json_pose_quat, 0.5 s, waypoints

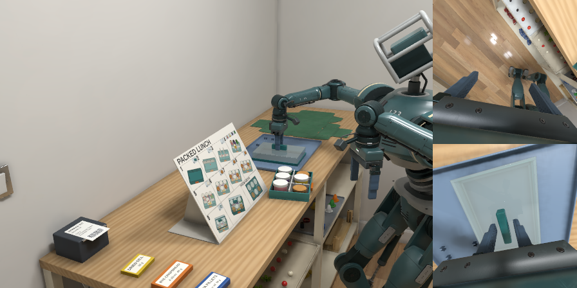R 384 -456 62, 0 -2 -100, 51 86 -2, 36. L 337 327 220, 0 0 -100, 0 -100 0, 110. Base. Camera 841 1389 751, -8 -94 -34, -99 10 -3
{"right": {"position": [0.384, -0.456, 0.062], "rotation": [0.000, 0.267, 0.964, -0.009], "gripper": 0.036}, "left": {"position": [0.337, 0.327, 0.220], "rotation": [0.002, 1.000, 0.000, 0.001], "gripper": 0.110}, "base": [0.000, 0.000, 0.000]}

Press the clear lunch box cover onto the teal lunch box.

{"right": {"gripper": 0.000}}
